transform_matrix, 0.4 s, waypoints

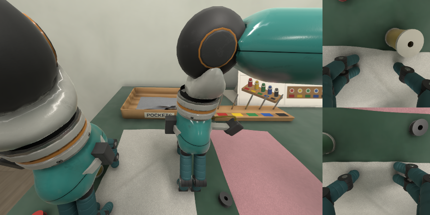R 342 -39 17, -1 1 -100, -100 -6 1, 57, tips 0 -38 145, 12 37 146, -12 36 146. L 293 115 22, 15 0 -99, 99 6 15, 57, tips 0 38 146, 12 -36 146, -12 -36 147. Base. Head 3 32. Camera 198 5 259, 85 5 -53, 5 -100 0
right matrix: 0.061 -0.998 -0.014 0.342 -0.998 -0.061 0.013 -0.039 -0.014 0.013 -1.000 0.017; gripper: 0.057; thumb: 0.000 -0.038 0.145; index: 0.012 0.037 0.146; middle: -0.012 0.036 0.146
left matrix: -0.058 0.987 0.152 0.293 0.998 0.059 -0.002 0.115 -0.011 0.152 -0.988 0.022; gripper: 0.057; thumb: 0.000 0.038 0.146; index: 0.012 -0.036 0.146; middle: -0.012 -0.036 0.147
base: 0.000 0.000 0.000
head: 0.054 0.560

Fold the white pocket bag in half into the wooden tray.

right matrix: 0.060 -0.998 -0.014 0.341 -0.998 -0.061 0.013 -0.038 -0.014 0.013 -1.000 0.023; gripper: 0.053; thumb: 0.000 -0.034 0.145; index: 0.012 0.034 0.146; middle: -0.012 0.033 0.146
left matrix: -0.059 0.987 0.150 0.293 0.998 0.060 -0.002 0.115 -0.011 0.150 -0.989 0.027; gripper: 0.054; thumb: 0.000 0.034 0.145; index: 0.012 -0.034 0.146; middle: -0.012 -0.033 0.147
